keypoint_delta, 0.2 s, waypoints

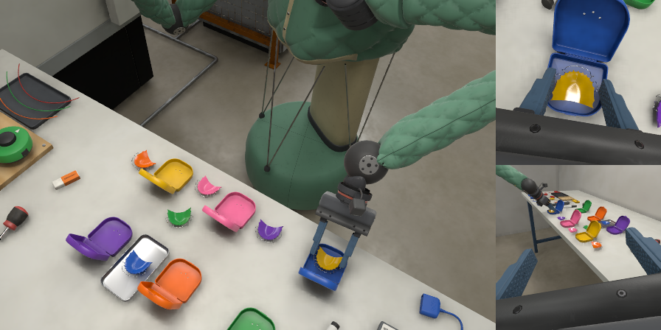R -324 622 1078, 41 7 -91, -86 -29 -41, 110. L 176 834 416, -32 72 -62, -89 0 46, 54. Camera 867, 1 79 62, 100 -1 0

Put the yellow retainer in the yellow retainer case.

R500500500500500500500500500 L501504502
